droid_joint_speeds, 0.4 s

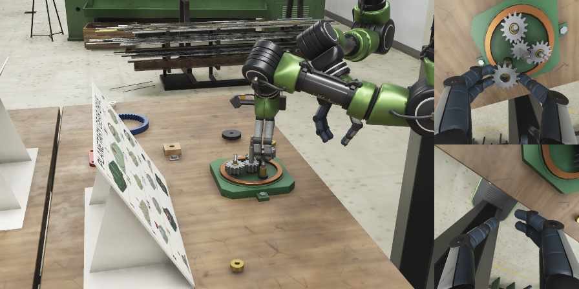R joints -41 -27 131 41 -99 101, 194 -30 114, 0 0 -100, 62 -78 0, 28, tips 0 -23 145, 12 22 147, -12 22 146. L joints -31 -1 106 40 -99 104, 368 -34 98, 0 1 -100, -45 -89 -1, 41, tips 0 29 145, 12 -29 147, -12 -29 146. Torso joints 761. Base. Camera 728 1075 622, -19 -89 -41, -98 21 0

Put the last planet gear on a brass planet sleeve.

[0.00, 0.00, 0.00, 0.00, 0.00, 0.00, 0.78, 0.000, 0.000, 0.000, 0.000, 0.000, 0.000, 0.000, 0.000, 0.000, -0.01, 0.01, -0.01, 0.00, 0.01, 0.00, 0.79, 0.000, 0.000, 0.000, 0.000, 0.000, 0.000, 0.000, 0.000, 0.000, 0.000, 0.000, 0.000, 0.000]
